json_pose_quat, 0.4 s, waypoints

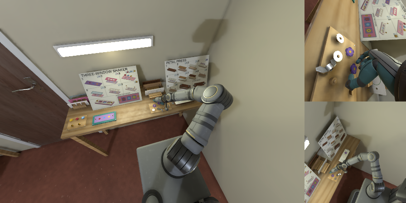R 515 -60 830, 24 -20 -95, 65 76 0, 24, tips 13 14 90, 13 64 92, 5 37 62. Base. Camera 12 138 1543, 59 -16 -79, -26 -96 0
{"arm": {"position": [0.515, -0.060, 0.830], "rotation": [0.147, 0.341, 0.927, -0.054], "gripper": 0.024, "thumb": [0.013, 0.014, 0.090], "index": [0.013, 0.064, 0.092], "middle": [0.005, 0.037, 0.062]}, "base": [0.000, 0.000, 0.000]}

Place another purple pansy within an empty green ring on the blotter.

{"arm": {"gripper": 0.016, "thumb": [0.014, 0.018, 0.090], "index": [0.015, 0.057, 0.091]}}
